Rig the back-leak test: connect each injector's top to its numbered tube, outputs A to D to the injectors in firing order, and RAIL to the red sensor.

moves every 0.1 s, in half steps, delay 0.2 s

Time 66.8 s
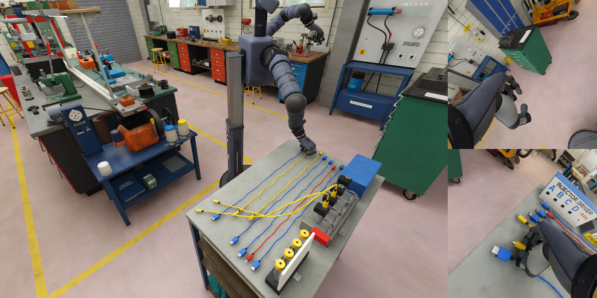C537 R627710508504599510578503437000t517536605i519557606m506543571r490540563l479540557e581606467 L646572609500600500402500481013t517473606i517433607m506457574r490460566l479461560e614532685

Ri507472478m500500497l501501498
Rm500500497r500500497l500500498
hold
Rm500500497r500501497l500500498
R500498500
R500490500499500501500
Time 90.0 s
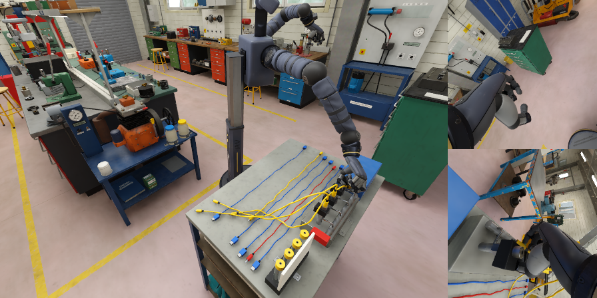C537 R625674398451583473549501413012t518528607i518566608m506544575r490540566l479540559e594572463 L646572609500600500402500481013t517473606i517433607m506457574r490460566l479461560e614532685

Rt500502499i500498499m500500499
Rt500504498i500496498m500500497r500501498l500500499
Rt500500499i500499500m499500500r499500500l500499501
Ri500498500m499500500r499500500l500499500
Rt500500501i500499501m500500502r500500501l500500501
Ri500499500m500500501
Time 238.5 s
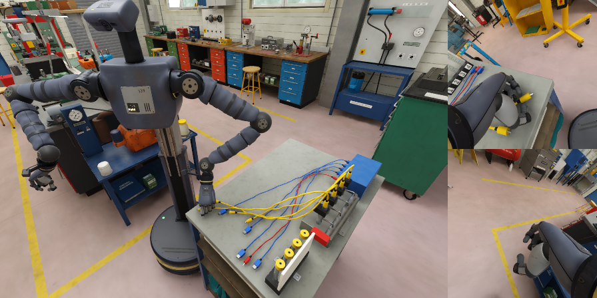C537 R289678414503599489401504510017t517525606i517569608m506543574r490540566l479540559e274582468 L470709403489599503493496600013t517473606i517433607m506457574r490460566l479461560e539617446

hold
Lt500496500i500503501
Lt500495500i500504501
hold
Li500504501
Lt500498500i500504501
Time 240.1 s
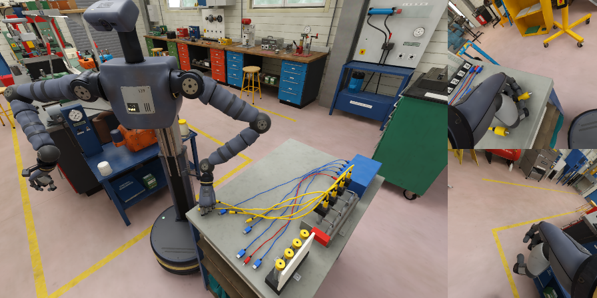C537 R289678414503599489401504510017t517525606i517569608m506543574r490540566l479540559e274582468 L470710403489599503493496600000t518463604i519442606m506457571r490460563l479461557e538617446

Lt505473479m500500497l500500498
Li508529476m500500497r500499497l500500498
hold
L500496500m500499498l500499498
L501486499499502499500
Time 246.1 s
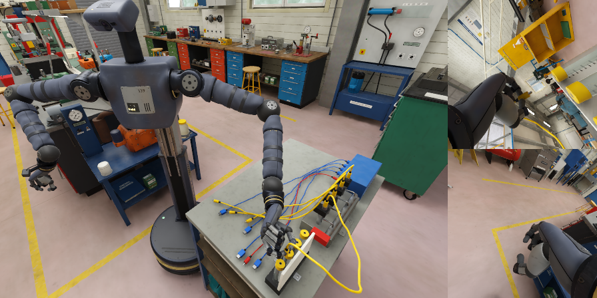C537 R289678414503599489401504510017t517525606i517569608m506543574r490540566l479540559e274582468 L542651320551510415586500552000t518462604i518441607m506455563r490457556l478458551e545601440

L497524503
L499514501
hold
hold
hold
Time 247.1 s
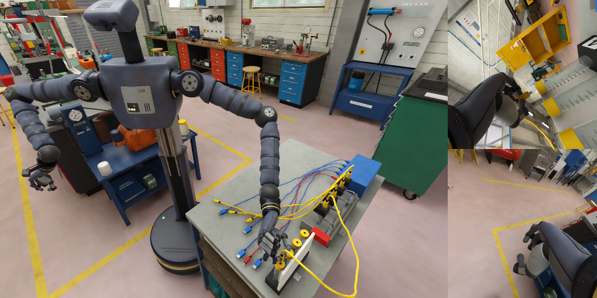C537 R289678414503599489401504510017t517525606i517569608m506543574r490540566l479540559e274582468 L541661321551511415586499552000t518462604i518441607m506455563r490457556l478458551e542606438

L500512500t504475483
L501512501
L502512504
hold
L501510501
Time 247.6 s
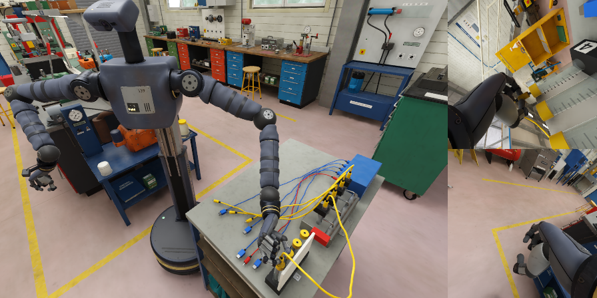C537 R289678414503599489401504510017t517525606i517569608m506543574r490540566l479540559e274582468 L541664321551511414586499551000t517462604i518440607m506455563r490457556l478458551e541608437

hold
hold
Lm499505506
Lm499503508
Lm500503508
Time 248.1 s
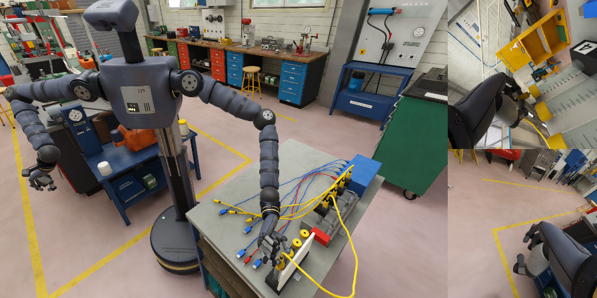C537 R289678414503599489401504510017t517525606i517569608m506543574r490540566l479540559e274582468 L541664321551511414586499551000t517462604i518440607m506456563r490457556l478458551e541608437

Lm500503508
Lm500504507
Lt505475484m500504507
Lm500503507
hold
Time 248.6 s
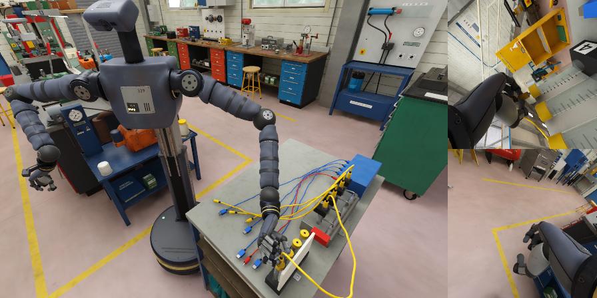C537 R289678414503599489401504510017t517525606i517569608m506543574r490540566l479540559e274582468 L541664321551511414586499551000t517462604i518440607m506463576r490457556l478458551e541608437

hold
L503512503m500501506
L503518505m500501508
L503522505503500500500m500500509
L505524507m500499510
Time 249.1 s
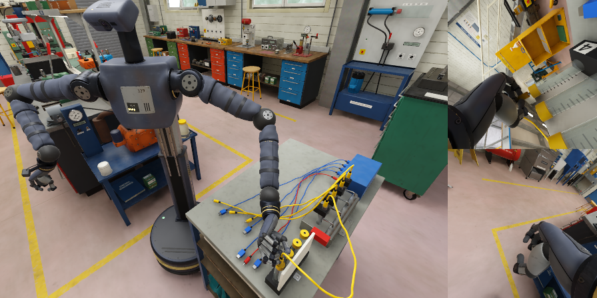C537 R289678414503599489401504510017t517525606i517569608m506543574r490540566l479540559e274582468 L541665321551511414586499551000t517461605i518440607m506467583r490457556l478458551e541609437

Lm499497511
Lm499495510
Lm499493508
hold
hold
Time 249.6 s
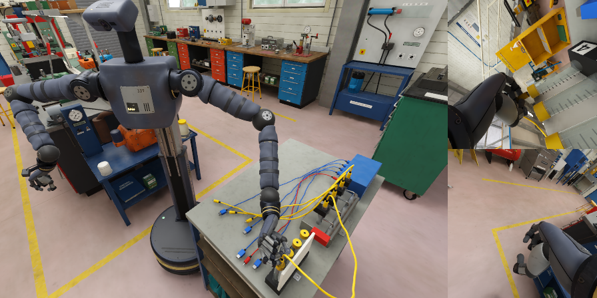C537 R288679414503599489401504510017t517525606i517569608m506543574r490540566l479540559e274582468 L541665321551510415586499551000t516460606i518439608m505469588r490457556l478458551e541609437

L502524507
L503530508
L505534510
L506538511
hold
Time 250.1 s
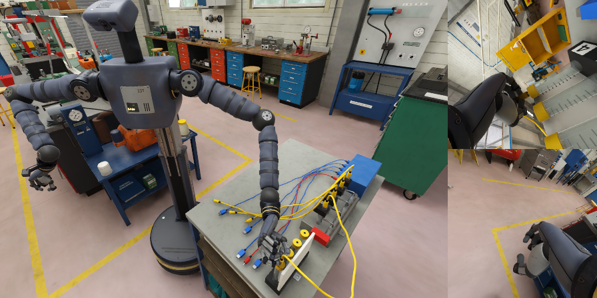C537 R288679414503599489401504510017t517525606i517569608m506543574r490540566l479540559e274582468 L541665321551510414586500551000t516460606i518438608m505468588r490457556l478458551e540609437

L505536510m501499499
Lm502498498
Lm502498498
Lm502498500
L505530507m500499502
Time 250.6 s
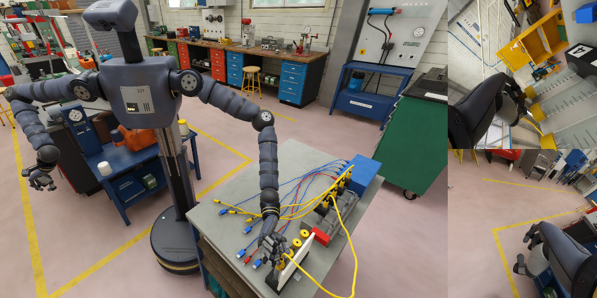C537 R288679414503599489401504510017t517525606i517569608m506543574r490540566l479540559e274582468 L541667322551510414586500551000t516460606i518438608m506467585r490457556l478458551e540610437

Lm499499505
L502516504503500500500m497499507
L501500501500500500500
L500496500
Lm501499501
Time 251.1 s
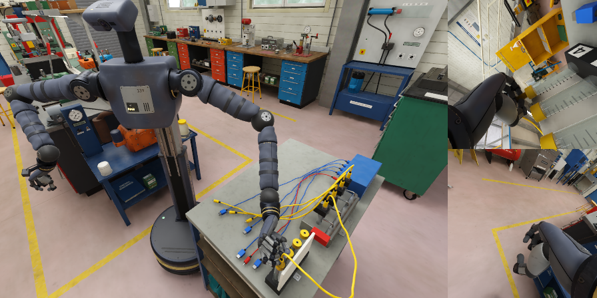C537 R288679414503599489401504510017t517525606i517569608m506543574r490540566l479540559e274582468 L541667322551511415586500551000t516460606i518438608m506467586r490457556l478458551e540610437

Lm502499501
Lm503498501
Lt504481486i507528478m501498501
Lt501492496i502513494m500499501
Lt500501500i500500501m499500501
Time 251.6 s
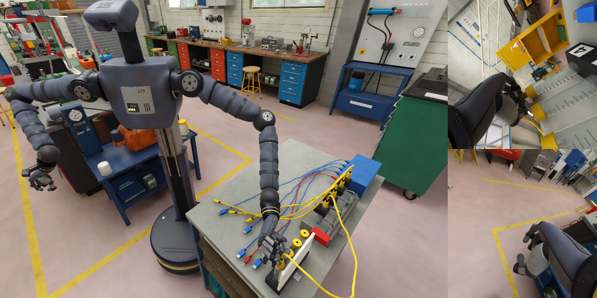C537 R289678414503599489401504510017t517525606i517569608m506543574r490540566l479540559e274582467 L541666322551510415586500551000t517460606i518438608m507467585r490457556l478458551e540609437

Lt500501500i500498500
Lt500502500i500496500m499501500
Lt500503500i500496499
Lt500511501i499494499m500497498r500501502l500500502
Lm500493492r500502506l501502505
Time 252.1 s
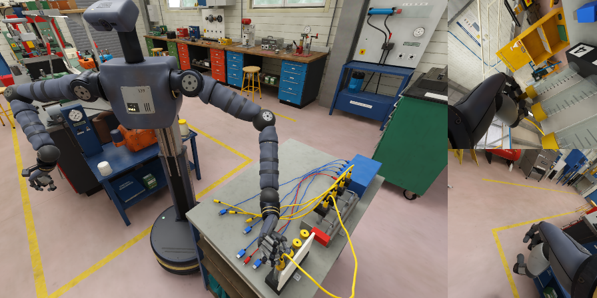C537 R289678414503599489401504510017t517525606i517569608m506543574r490540566l479540559e274582468 L541666322551510415586500551000t517463606i518435608m506467586r490457556l478458551e541609437

Li499500500m500492491r500501504l500501503
Lt500502499i500502500m500495495r500503504l501502505
Lm500497498r500502504
Lm500497498
Ll500500502
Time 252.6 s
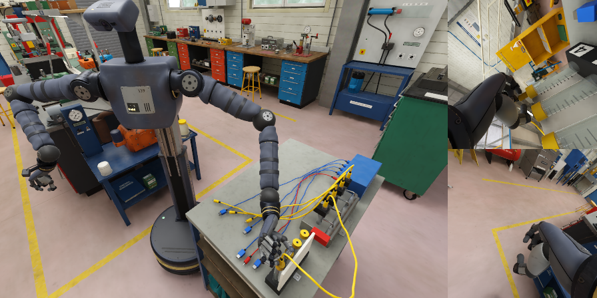C537 R289678414503599489401504510017t517525606i517569608m506543574r490540566l479540559e274582468 L541666322551510415586500551012t517473606i517432608m506459577r490460562l478461557e541609437

L498498506m500499499r500499502
L492494512501500501500
L487490523503498503500
L481488534506498505500
L473488546509496511500
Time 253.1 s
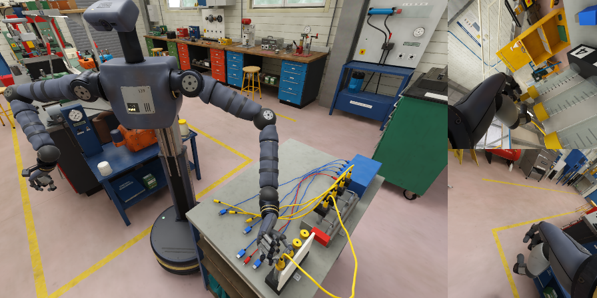C537 R289678414503599489401504510017t517525606i517569608m506543574r490540566l479540559e274582468 L540665324551512415586500552013t517473606i517432608m506457575r490460566l478461559e542607440

L465492557514494515500
L458502569518490522500
L452512578524488527500
L447522584529486531500
L446526588531484535500
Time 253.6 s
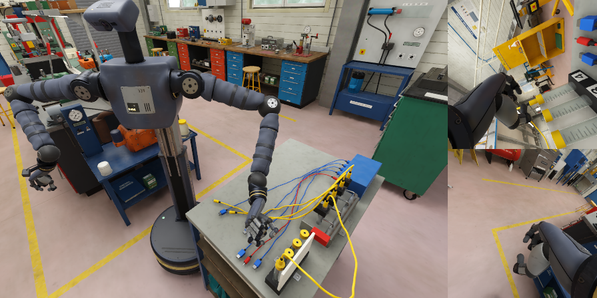C537 R289678414503599489401504510017t517525606i517569608m506543574r490540566l479540559e274582468 L530666341553533422581506558013t517473606i517432608m506457575r490460566l478461559e548596448

L446528591532484536500
L447528590532484536500
L447530590532484536500
L449530588533484535500
L449530588533486535500
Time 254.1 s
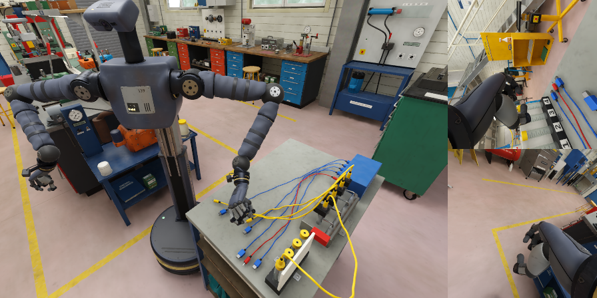C537 R289678414503599489401504510017t517525606i517569608m506543574r490540566l479540559e274582468 L517673364547566442570511570013t517473606i517432608m506457575r490460566l478461559e550587450

L449528588532486536500
L449530588534484538500
L449532588534484538500
L449532588532484536500
L452534588532484533500
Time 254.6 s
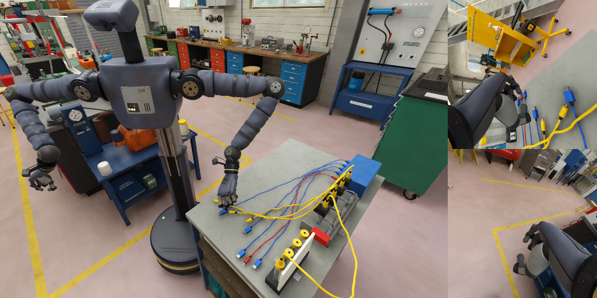C537 R289678414503599489401504510017t517525606i517569608m506543574r490540566l479540559e274582468 L502683389526592473555509583013t517473606i517432608m506457575r490460566l478461559e550582451

L457538576530486532500
L464542565527488529500
L476544545521490524500
L486544528515494516500
L495536512509496511500
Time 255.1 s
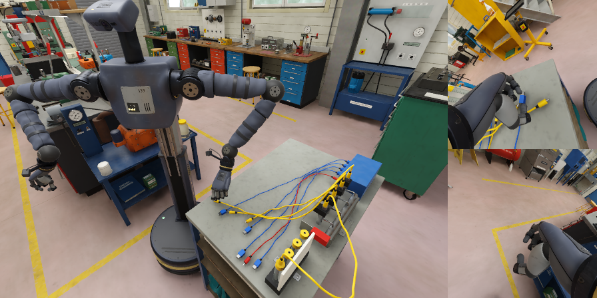C537 R289678414503599489401504510017t517525606i517569608m506543574r490540566l479540559e274582468 L489693411499600501542500591013t517473606i517432608m506457575r490460566l478461559e550584453

L497524503
L500512500501500501500
L500504500
hold
hold
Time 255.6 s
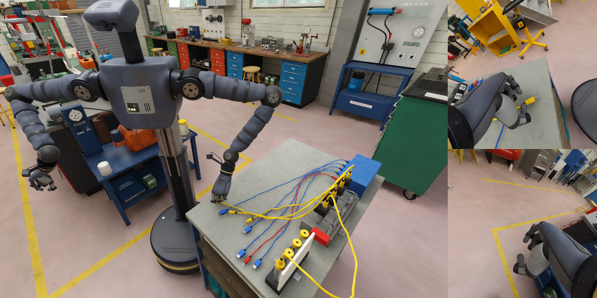C537 R289678414503599489401504510017t517525606i517569608m506543574r490540566l479540559e274582468 L488700414492599507540497591013t517473606i517432608m506457575r490460566l478461559e549591454

L503512497
L503526497
L501534499e494526495
L503538500e493530496
L501532499e493528502
L500524500
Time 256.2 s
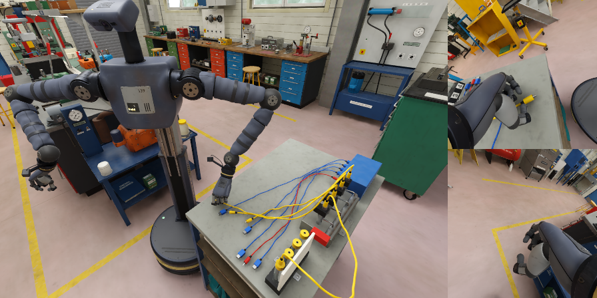C537 R289678414503599489401504510017t517525606i517569608m506543574r490540566l479540559e274582468 L488705414492599507540497591013t517473606i517432608m506457575r490460566l478461559e549595454

L500512500
hold
hold
L501502501503500500500i500500501
Li500500502
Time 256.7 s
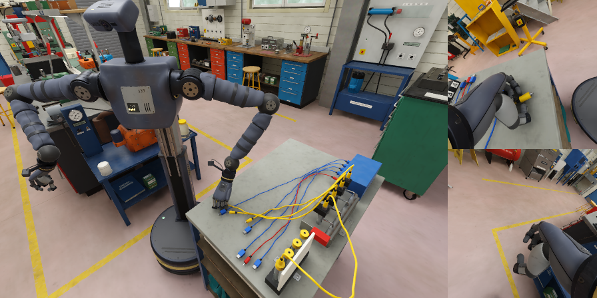C537 R289678414503599489401504510017t517525606i517569608m506543574r490540566l479540559e274582468 L488710413492599507540497591013t517473606i517433607m506457575r490460566l478461559e547599454

hold
Lt501496500i500503501
L502504504i500504501
Lt500496500i500504500
Li500504501
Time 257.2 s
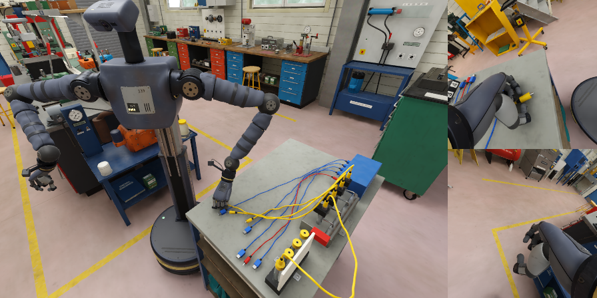C537 R289678414503599489401504510017t517525606i517569608m506543574r490540566l479540559e274582468 L488710413492599507540497591010t517471606i518435607m506457575r490460566l478461559e547599454

Lt500498501i500504501m500499500
Lt500498500i500504501
Lt500497500i500504501
Lt500497500i500502501
Lt501489494i502511494m500500498r500500499l501500499
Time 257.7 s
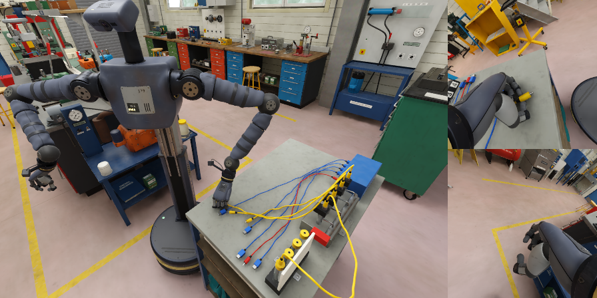C537 R289678414503599489401504510017t517525606i517569608m506543574r490540566l479540559e274582468 L488710413492599507540497591004t517467607i518440607m506456574r490460566l478461559e547599454

Lt503478485i505521485m500500497r500500497l501500497
Lt505470476i507527476m500500497
Lt505472478i507526478m500500497r500500497l501500497
Lt505472479i507528478m500500497r500500497l501500498
Lt505473480m500500497l500500498
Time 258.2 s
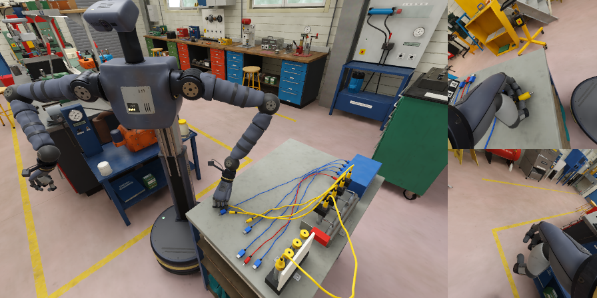C537 R289678414503599489401504510017t517525606i517569608m506543574r490540566l479540559e274582468 L488710413492599508540496591000t517463604i519442606m506456571r490460563l479461557e547599454

Lm500500497r500500497l500500498
hold
Li507529477m500500497r500499497l500499498e498506511
L500502500e499508523
Lm500500497l500499498e497510527
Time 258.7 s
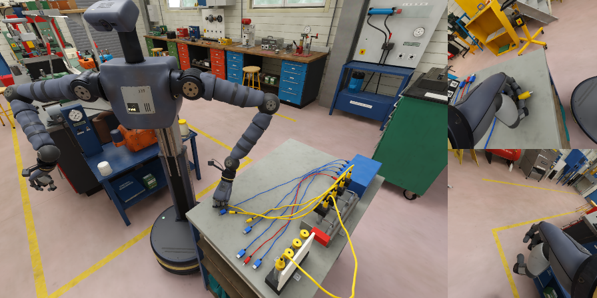C537 R289678414503599489401504510017t517525606i517569608m506543574r490540566l479540559e274582467 L488710414492599507540496591000t518462604i518441606m506456567r490460559l479461554e547599454

Lm500499498r499499499e496512526
Le496512529
L500502500e495512530
Lt505474480m500499499r500499499l500499499e493514529
Le493512529
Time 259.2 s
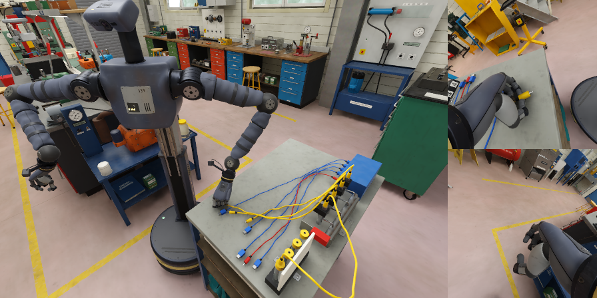C537 R289678414503599489401504510017t517525606i517569608m506543574r490540566l479540559e274582468 L488710413492599508540496591000t518462604i519441606m506455563r490459557l478459551e546602462

Le493512529
Le492514527
Le492514527
Le490514526
Le489514528
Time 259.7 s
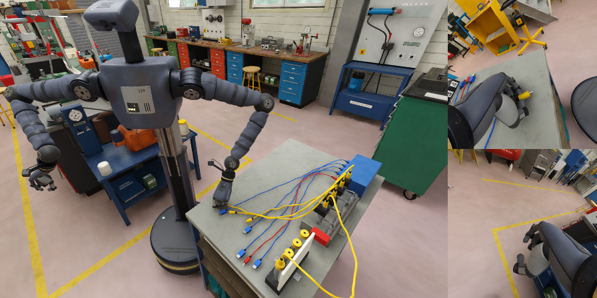C537 R289678414503599489401504510017t517525606i517569608m506543574r490540566l479540559e274582468 L488710413492599508540496591000t518462604i519441606m506454562r490458556l478458551e545605470

Le489514528
Le487514526
Le486516528
Le483518531
Le483518531
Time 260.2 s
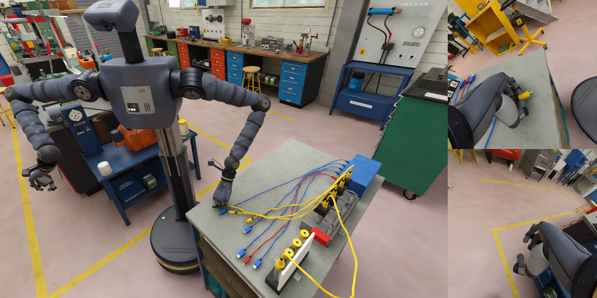C537 R289678414503599489401504510017t517525606i517569608m506543574r490540566l479540559e274582468 L488710413492599507540496591000t518462604i519441606m506454562r490458556l478458551e542608476

Le481518531
Le477522533
Le474524536
Le471526536
Lt504474481i507529476r500499500e464528538
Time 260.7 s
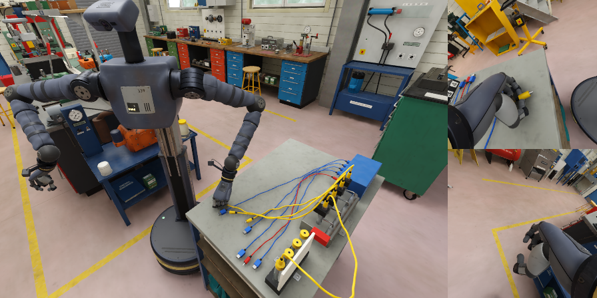C537 R289678414503599489401504510017t517525606i517569608m506543574r490540566l479540559e274582468 L488710413492599507540496591000t518462604i519441606m506454562r490458556l478458551e538613484

L500500500500502500500e463528536
L500494500499502499500
L500484500
L500468497497502495500
L504454493495504493500
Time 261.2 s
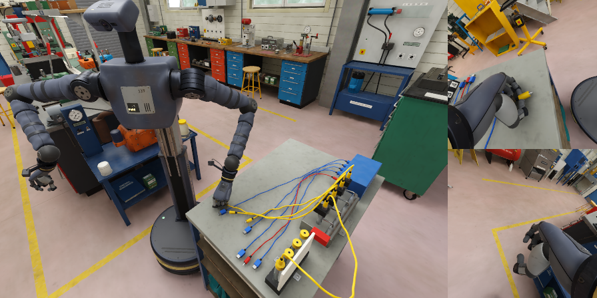C537 R289678414503599489401504510017t517525606i517569608m506543574r490540566l479540559e274582468 L488709413492599507541497591000t517462604i519441606m506454562r490457556l478458551e530618494

L510438485492506491500
L517426475488508487500
L526418462485510484500
L532414451482514481500
L536412447480516480500e522468490
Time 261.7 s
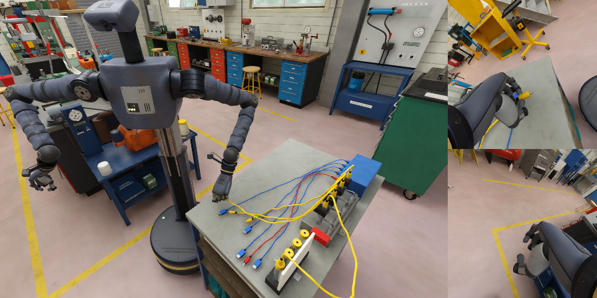C537 R289678414503599489401504510017t517525606i517569608m506543574r490540566l479540559e274582468 L491693409501600499545500589000t517462604i519441606m506454562r490457556l478458551e533611496

L536412447480514480500e514478493
L536412447482514478500e504496496
L538412445482514478500e496512499
L538410445480514480500e489526498
L538412445479514479500e491528489
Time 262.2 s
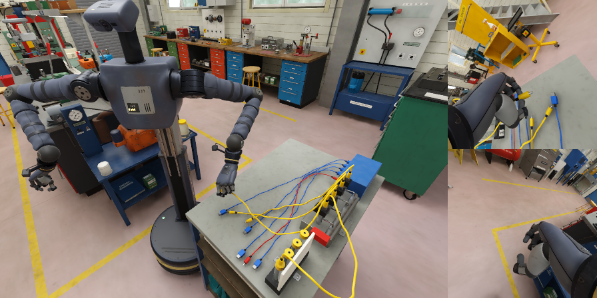C537 R289678414503599489401504510017t517525606i517569608m506543574r490540566l479540559e274582468 L502669394519596480558505581000t517462604i519441606m506454562r490457556l478458551e536607494

L538412445480516477500t506474482i508530475e497526479
L539412444482516478500e508512470
L541414445480514480500
L543416445482512481500
L545416446482510481500
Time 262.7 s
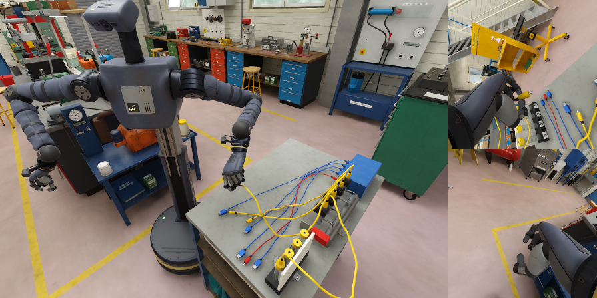C537 R289678414503599489401504510017t517525606i517569608m506543574r490540566l479540559e274582468 L511647379531587462569507572000t517462604i518441606m506454562r490457556l478458551e536612490

L549418445485506481500
L553420446488502484500
L557422444489500485500
L559424445488498487500
L562424445486498485500
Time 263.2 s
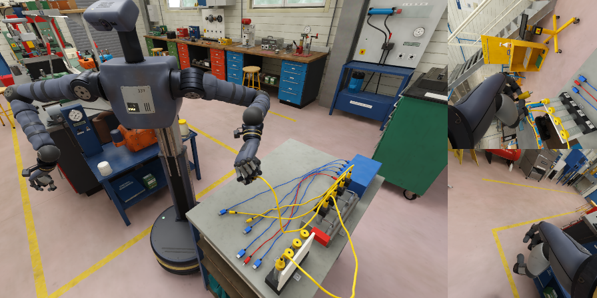C537 R289678414503599489401504510017t517525606i517569608m506543574r490540566l479540559e274582468 L526622362542573446575505566000t517462604i518441606m506454562r490457556l478458551e544603476

L562424445488498484500
L560424447489498485500
L559424445489498485500
L559424445489498485500
L560424444489498485500
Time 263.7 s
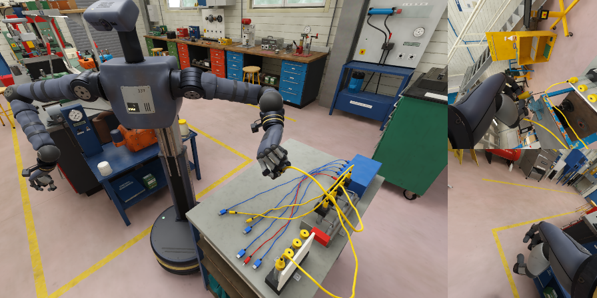C537 R289678414503599489401504510017t517525606i517569608m506543574r490540566l479540559e274582468 L543601347552561440575501566000t517462604i518441606m506454562r490457556l478458551e549592463

L562424445488498487500
L560424447488498487500
L558428447489500485500
L550448453489500485500
L539474459488502487500
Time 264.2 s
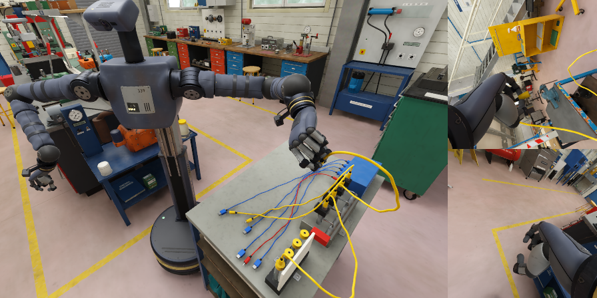C537 R289678414503599489401504510017t517525606i517569608m506543574r490540566l479540559e274582468 L560579332560547435574499567000t517462604i518441606m506454562r490457556l478458551e551577451

L522514472487504488500
L506550481485506490500
L491584492487508491500
L483600498488510492500
L482594500490510494500
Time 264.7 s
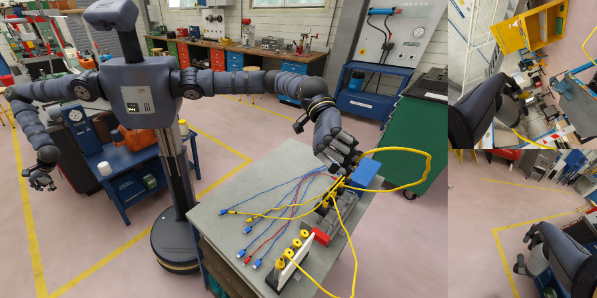C537 R289678414503599489401504510017t517525606i517569608m506543574r490540566l479540559e274582468 L567578323562534429575498566000t518462604i518441606m506454562r490457556l478458551e551574449

L483578501490508494500
L483568501491508495500
L489556501493506496500e499516501
L494544500494504498500e496528502
L494536500497504497500t505474483i508529474e495548503
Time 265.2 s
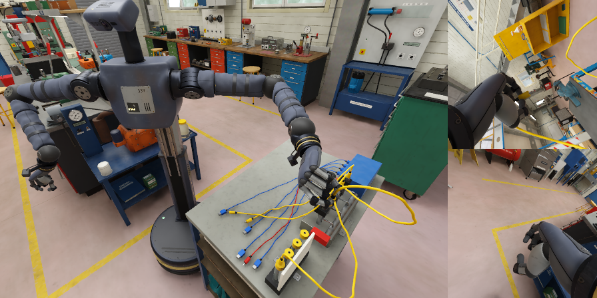C537 R289678414503599489401504510017t517525606i517569608m506543574r490540566l479540559e274582468 L562601322558523422580499560000t518462604i518441606m506454562r490457556l478458551e551580453

L490532499497504497500e492558503
L489540501497504497500e489566501
L490538499496506499500e485572502
L489550501494506498500e470598503
L485580502491506495500e445640502
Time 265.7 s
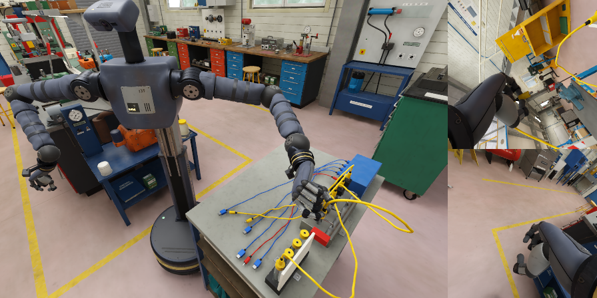C537 R289678414503599489401504510017t517525606i517569608m506543574r490540566l479540559e274582468 L560612322556518419582500557000t518462605i518441606m506454562r490457556l478458551e549592453

L478600504491508495500e423652499
L475602510493506496500e418630499
L475594516496504496500e427596505
L476588521e428580506
L483564519e439560505
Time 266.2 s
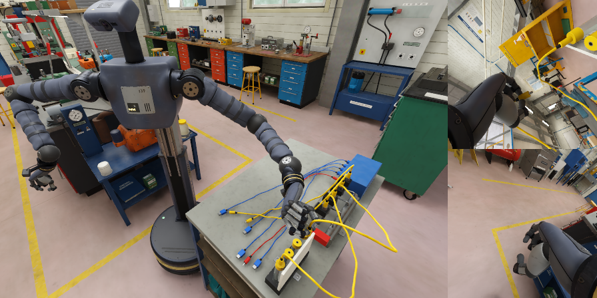C537 R289678414503599489401504510017t517525606i517569608m506543574r490540566l479540559e274582468 L555636324551511415586501552000t518462605i519441605m506454562r490457556l478458551e530630453

L491530510e469528502
Le494506500
L503500500
hold
L499516504
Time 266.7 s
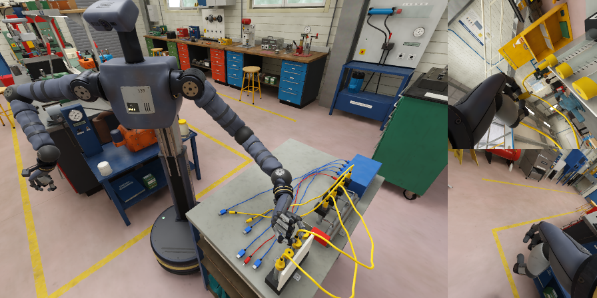C537 R289678414503599489401504510017t517525606i517569608m506543574r490540566l479540559e274582468 L551647327551510415586500551000t517462605i519441605m506454562r490457556l478458551e522638454

L491544510
L487556512
L489548509e453532493
L495534506e464522489
L499522501e481510494
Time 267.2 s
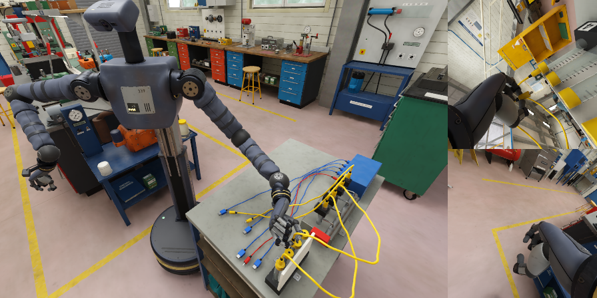C537 R289678414503599489401504510017t517525606i517569608m506543574r490540566l479540559e274582468 L550654328551510415586500551000t517462605i519441605m506454562r490457556l478458551e517642454

L500512500e494504498
Le499502499
hold
hold
L503504500502498504500t506473481i508529476
